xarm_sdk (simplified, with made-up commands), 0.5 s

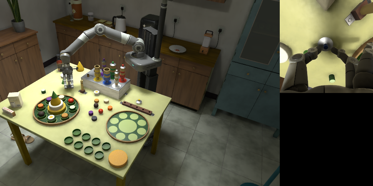R 710 -207 913, 2 6 -100, 32 95 6, 30, tips 0 -28 175, 30 122 159, 0 25 178, -30 125 157. Base. Camera 1183 1558 2133, -49 -63 -60, -82 56 8
arm.set_servo_cartesian([710.3, -207.4, 912.8, 176.4, -0.1, 161.3])
arm.set_gripper_position(168)
arm.move_thumb(0.0, -28.1, 175.4)
arm.move_index(30.3, 122.4, 159.1)
arm.move_middle(0.0, 25.3, 177.9)
arm.move_ring(-30.3, 124.6, 157.1)
base.move(0.0, 0.0, 0.0)

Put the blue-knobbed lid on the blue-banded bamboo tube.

arm.set_servo_cartesian([710.7, -207.8, 889.8, 176.5, 0.0, 161.3])
arm.set_gripper_position(91)
arm.move_thumb(0.0, -21.5, 175.5)
arm.move_index(30.3, 124.8, 156.7)
arm.move_middle(0.0, 17.2, 177.9)
arm.move_ring(-30.3, 124.6, 156.1)
